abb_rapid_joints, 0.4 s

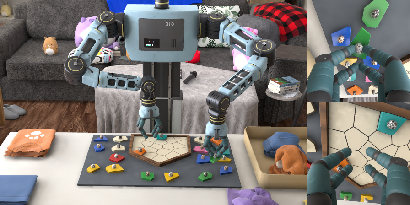R joints 57 30 -102 120 46 -80 -7, 285 -44 875, 7 3 -100, -24 97 1, 24, tips 19 -20 131, 19 20 131, -19 20 131, -19 -19 131. L joints 74 46 -103 93 -101 70 -47, 456 222 888, -6 1 -100, -11 -99 -1, 10, tips 19 13 131, 19 -13 131, -19 -6 128, -19 6 128. Torso joints 812. Base. Camera 2037 26 1755, -92 -3 -39, -3 100 0
T_ROB_R: MoveAbsJ [57.1,30.0,-102.1,119.9,46.5,-80.3,-7.0], vmax, fine, tool0;
T_ROB_R: g_MoveTo 23.6;
T_ROB_R: Set_thumb [18.6,-19.9,130.6];
T_ROB_R: Set_index [18.6,19.9,130.9];
T_ROB_R: Set_middle [-18.6,19.5,131.1];
T_ROB_R: Set_ring [-18.6,-19.5,131.1];
T_ROB_L: MoveAbsJ [73.8,46.2,-102.5,92.6,-100.9,69.6,-46.6], vmax, fine, tool0;
T_ROB_L: g_MoveTo 9.5;
T_ROB_L: Set_thumb [18.6,13.0,130.7];
T_ROB_L: Set_index [18.6,-12.7,131.1];
T_ROB_L: Set_middle [-18.6,-6.2,128.1];
T_ROB_L: Set_ring [-18.6,5.5,128.2];
Set_torso [811.5];
Set_base [0.0,0.0,0.0];

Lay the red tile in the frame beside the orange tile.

T_ROB_R: MoveAbsJ [61.2,38.5,-101.5,117.9,51.7,-74.4,-23.2], vmax, fine, tool0;
T_ROB_R: g_MoveTo 23.8;
T_ROB_R: Set_thumb [18.6,-19.8,130.6];
T_ROB_R: Set_index [18.6,19.8,131.0];
T_ROB_R: Set_middle [-18.6,19.9,131.2];
T_ROB_R: Set_ring [-18.6,-19.9,131.2];
T_ROB_L: MoveAbsJ [68.0,49.4,-101.2,112.5,-111.0,69.7,17.4], vmax, fine, tool0;
T_ROB_L: g_MoveTo 0.0;
T_ROB_L: Set_thumb [18.5,2.4,126.8];
T_ROB_L: Set_index [18.6,4.3,124.0];
T_ROB_L: Set_middle [-18.6,2.5,124.2];
T_ROB_L: Set_ring [-18.6,-3.1,124.2];
Set_base [-0.2,0.2,0.0];
